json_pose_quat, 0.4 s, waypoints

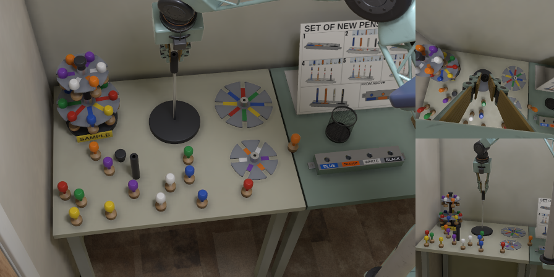R 662 637 1122, 35 0 -94, 0 -100 0, 23. Camera -424 761 2296, 55 -12 -82, -15 -99 5
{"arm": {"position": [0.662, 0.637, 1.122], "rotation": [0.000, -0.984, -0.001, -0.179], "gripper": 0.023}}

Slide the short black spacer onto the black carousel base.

{"arm": {"position": [0.662, 0.636, 0.959], "rotation": [0.001, -0.984, -0.001, -0.179], "gripper": 0.019}}
